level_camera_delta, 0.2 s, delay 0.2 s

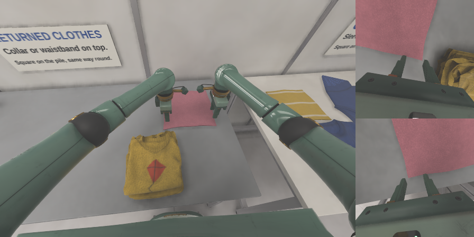R 179 503 434, 0 100 -1, -6 1 100, 44. L -51 507 417, 0 100 0, 7 0 -100, 44. Base. Head -4 52. Camera 585, 0 79 62, 100 0 0

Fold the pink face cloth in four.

R499547500501499500500 L500546500500500500500 B500500500
